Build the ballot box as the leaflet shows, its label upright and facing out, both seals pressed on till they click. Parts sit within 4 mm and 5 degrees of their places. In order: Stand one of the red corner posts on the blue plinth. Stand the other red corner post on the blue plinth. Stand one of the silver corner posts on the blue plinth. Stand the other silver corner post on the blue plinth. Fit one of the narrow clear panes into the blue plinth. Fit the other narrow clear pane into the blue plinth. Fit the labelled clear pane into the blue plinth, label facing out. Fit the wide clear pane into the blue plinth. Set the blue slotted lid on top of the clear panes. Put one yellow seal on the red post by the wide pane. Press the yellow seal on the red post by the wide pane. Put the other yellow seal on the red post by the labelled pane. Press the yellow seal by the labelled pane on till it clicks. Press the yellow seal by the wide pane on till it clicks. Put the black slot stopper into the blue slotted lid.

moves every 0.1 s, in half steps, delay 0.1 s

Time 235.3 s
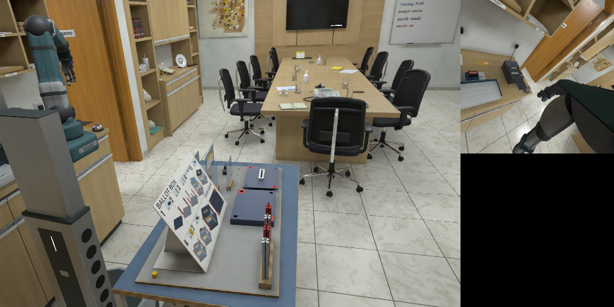C524 R272574685499600500469500595096t515488623i521606624m504606625e314502578

R501500501 B500500532
B500500524
R503500500 B500500515
B500500507
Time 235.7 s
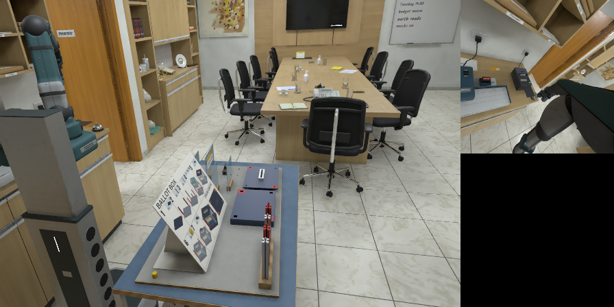C524 R261574681499600500460500592096t515488623i521606624m504606625e311502578

hold
hold
hold
B502500500
B507500500
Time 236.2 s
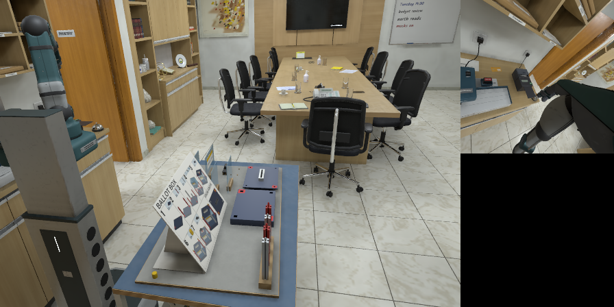C524 R260574681499600500460500592096t515488623i521606624m504606625e311502578

B516500500
B526500500
B535500500
B543500500
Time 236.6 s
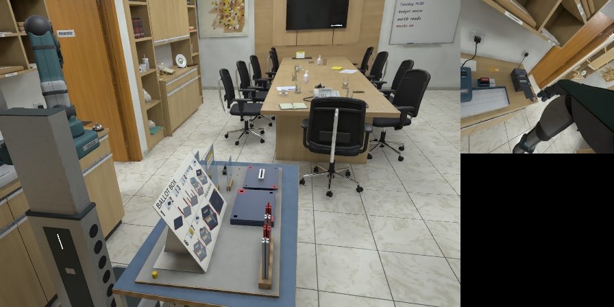C524 R261574687499600500460500592096t515488623i521606624m504606625e312502584

B550500500
B556500500
B561500500
B566500499
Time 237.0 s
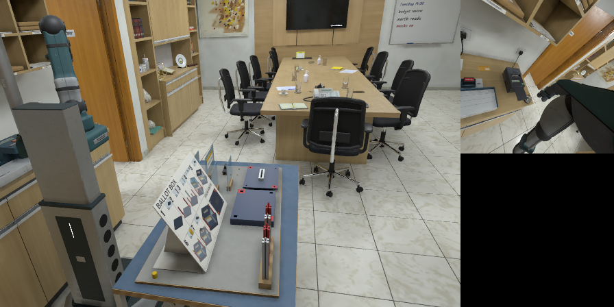C524 R265574707499600500460500592096t515488623i521606624m504606625e316502604

B569500499
B570500500
B570500500
B569500500
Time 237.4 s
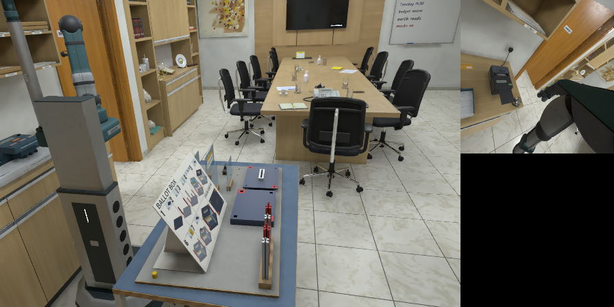C524 R271574736499600500460500592096t515488623i521606624m504606625e322502633

B567500500
B564500500
B560500500
B554500500
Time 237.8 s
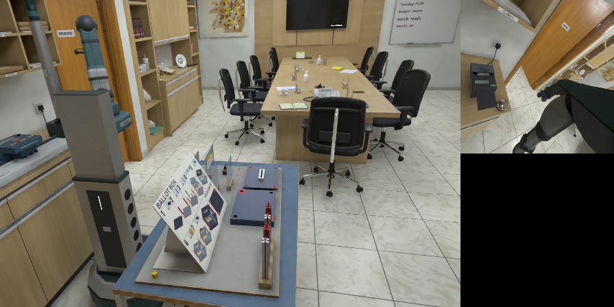C524 R277574765499600500460500592096t515488623i521606624m504606625e328502661

B547500500
B539500500
B531500500
B522500500
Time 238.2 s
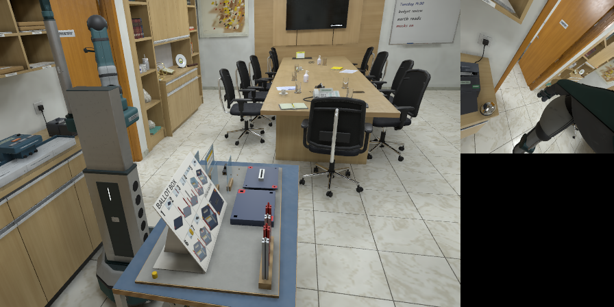C524 R281574785499600499460500592096t515488623i521606624m504606625e332502682

B512500500
B504500499
B503500497
B507500494
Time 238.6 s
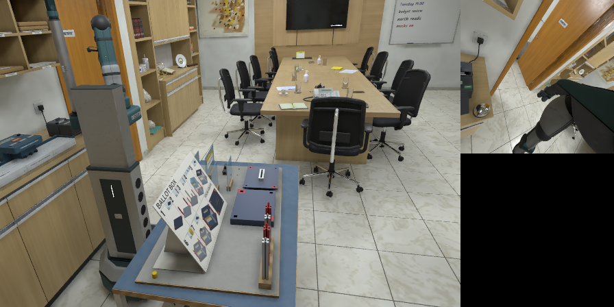C524 R282574791499600499460500592096t515488623i521606624m504606625e333502688

B511500491
B516500488
B520500484
B524499481
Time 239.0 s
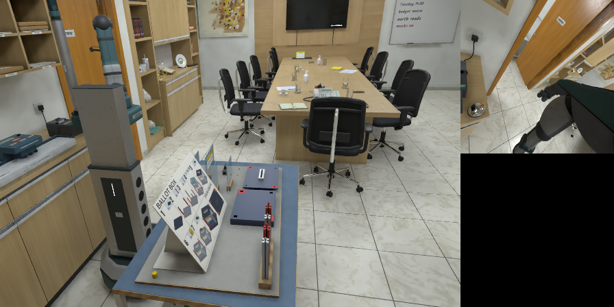C524 R286574797499600500462500593096t515488623i521606624m504606625e334502692

B528499477
R503500503 B532499476
B536499473
B540499470
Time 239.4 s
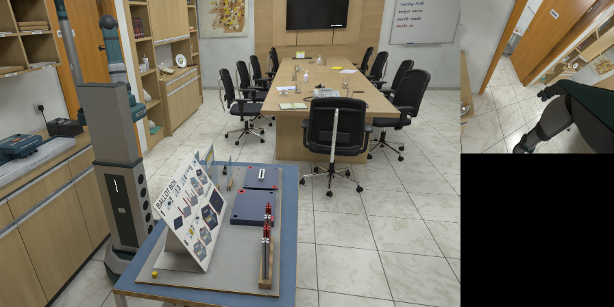C524 R298574811499600500468500595096t515488623i521606624m504606625e339502703

B544499467
R503502503 B547498464
B550498460
B553498459
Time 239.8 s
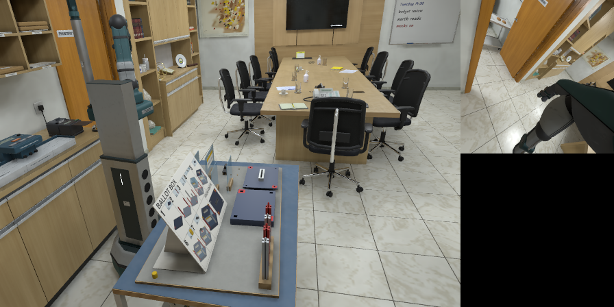C524 R317574832499600500478500598096t515488623i521606624m504606625e347502721

B557498457
B560497455
B562497452
B564497451
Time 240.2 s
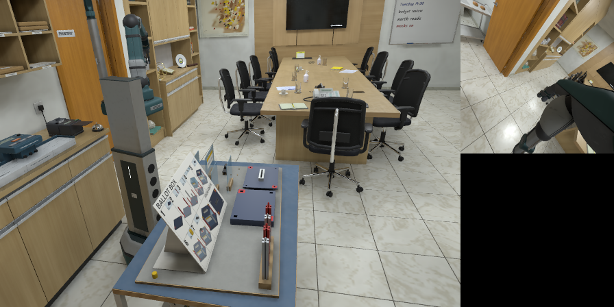C524 R345574856499600500491500600096t515488623i521606624m504606625e361502742

B566497450
B569496448
B571496446
R504500500 B572496445
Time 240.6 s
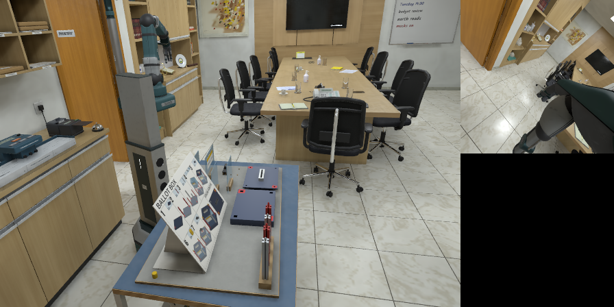C524 R382574879499600500507500600096t515488623i521606624m504606625e380502764

B573496444
B575496443
B576496443
B576496442
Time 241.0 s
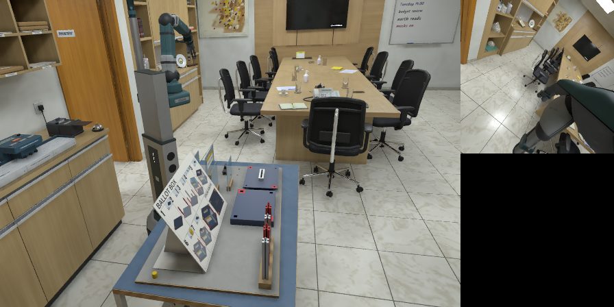C524 R427574898499600500523500597096t515488623i521606624m504606625e406502785

B576495441
B576495441
B576496443
B576496444
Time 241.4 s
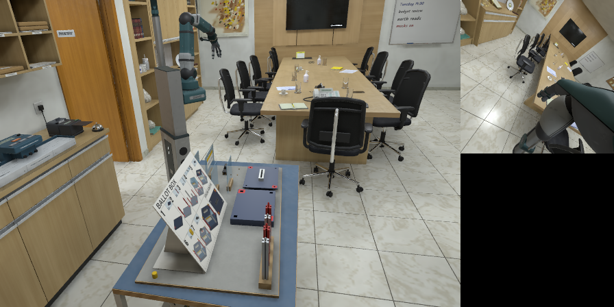C524 R478574910499600500541500591096t515488623i521606624m504606625e436502802

B576495442
B575495442
B574496445
B572496447
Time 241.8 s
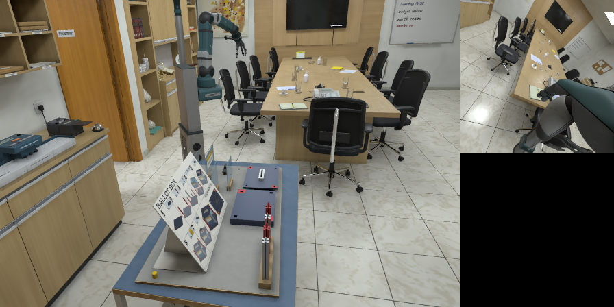C524 R528574912499600500556500583096t515488623i521606624m504606625e468502814

B571496446
B568496448
B567496450
B565496452
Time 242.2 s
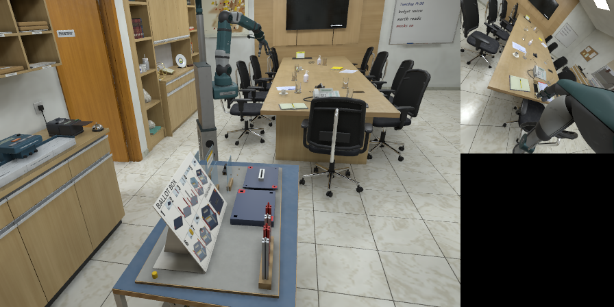C524 R575574906499600500569500573096t515488623i521606624m504606625e499502819

B563497454
B560497457
B557497459
B554498461
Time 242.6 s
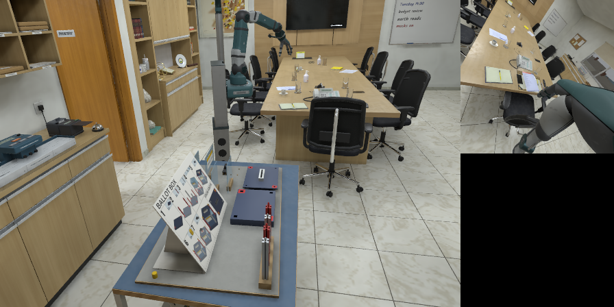C524 R616574894499600501579500561096t515488623i521606624m504606625e528502819

B551498465
B548498466
B544499469
B540499472
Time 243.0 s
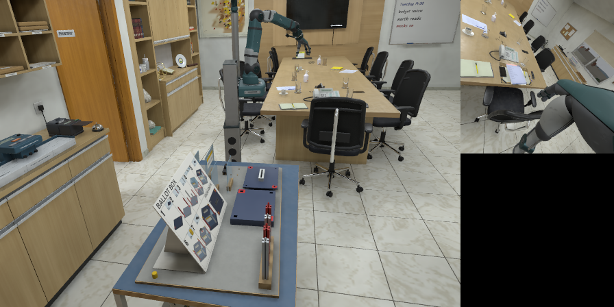C524 R647574880499600501586500551096t515488623i521606624m504606625e551502816

B537499474
R496498501 B534499477
B529499481
B525500483
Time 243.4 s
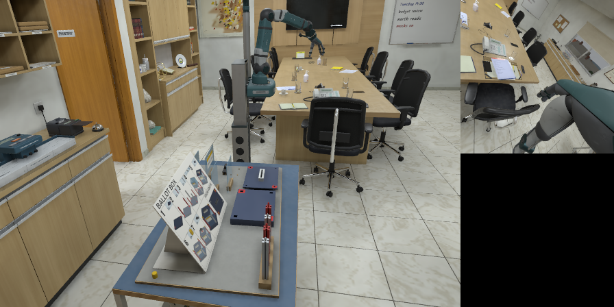C524 R669574867500600501590500544096t515488623i521606624m504606625e568502812

R497498502 B521500486
R498500501 B517500488
B513500490
B509500493
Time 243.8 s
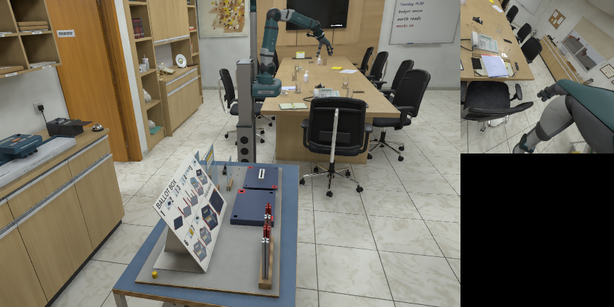C524 R681574860500600501592500540096t515488623i521606624m504606625e577502810

R497498500
hold
hold
hold
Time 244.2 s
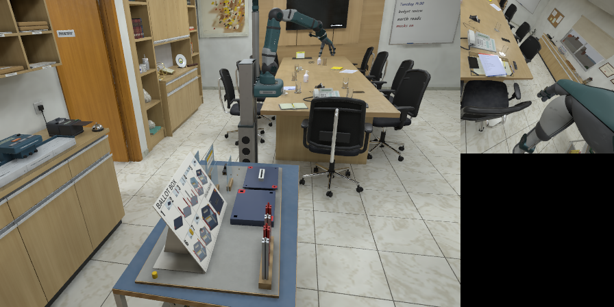C524 R683574858500600501592500539096t515488623i521606624m504606625e579502809

hold
hold
hold
hold
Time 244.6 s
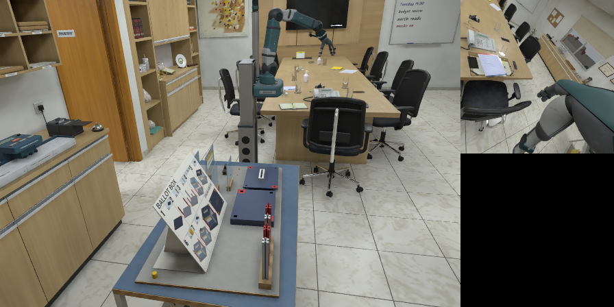C524 R683574858500600501592500539096t515488623i521606624m504606625e579502809

B501500500
B504500498
B507500496
B511500494
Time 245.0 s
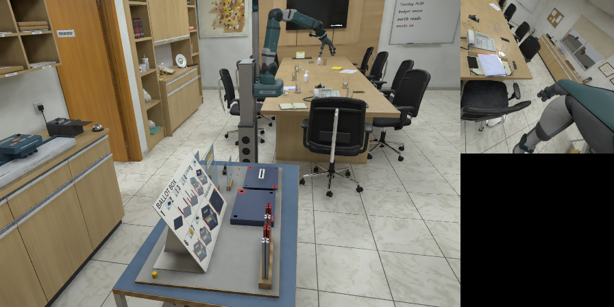C524 R684574858500600501592500538096t515488623i521606624m504606625e580502809

B514500492
B518500490
B522500487
B525500485
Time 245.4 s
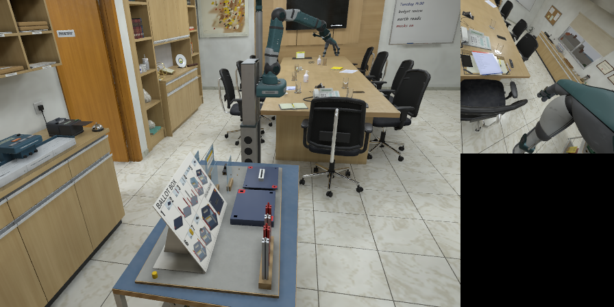C524 R691574853500600501593500536096t515488623i521606624m504606625e586502807

B529500483
B532500481
B535499478
R501500499 B538499475
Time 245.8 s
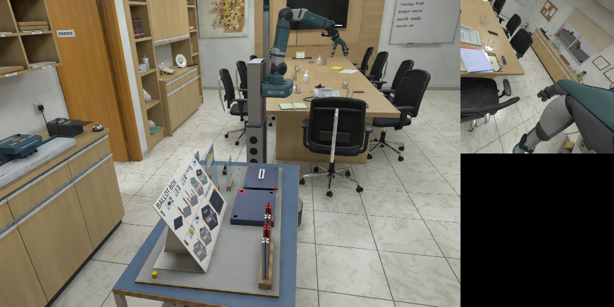C524 R705574843500600501595500531096t515488623i521606624m504606625e597502802

B542499475
B545499473
R501500499 B548499470
B550499468
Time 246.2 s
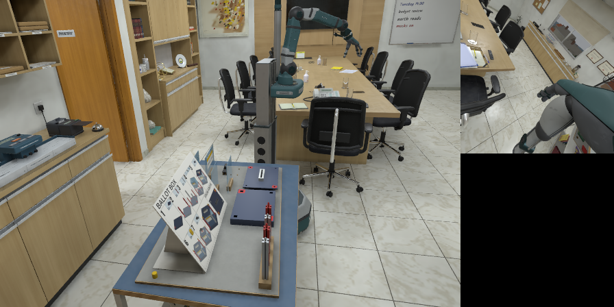C524 R724574826500600501597500523096t515488623i521606624m504606625e614502794

B553498466
B556498464
B558498464
B561498463
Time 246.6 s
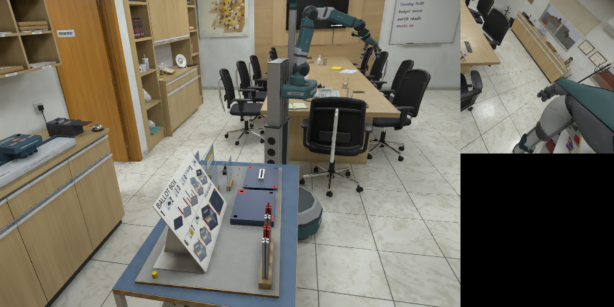C524 R747574803500600501599500513096t515488623i521606624m504606625e634502783

B563498460
R499500497 B565498459
B566497457
B568497456
